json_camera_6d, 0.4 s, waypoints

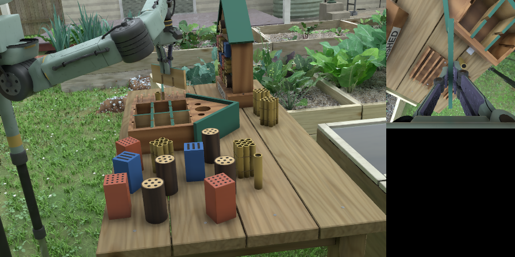R -93 -217 1462, 7 92 37, -72 30 -62, 8. Base. Camera 505, -7 -93 -37
{"arm": {"position": [-0.093, -0.217, 1.462], "rotation": [0.689, 0.228, -0.688, -0.722, 0.304, -0.622], "gripper": 0.008}, "base": [0.000, 0.000, 0.000]}

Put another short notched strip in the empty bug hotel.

{"arm": {"position": [-0.103, -0.189, 1.392], "rotation": [0.929, 0.080, -0.362, -0.365, 0.373, -0.853], "gripper": 0.000}, "base": [0.000, 0.000, 0.000]}
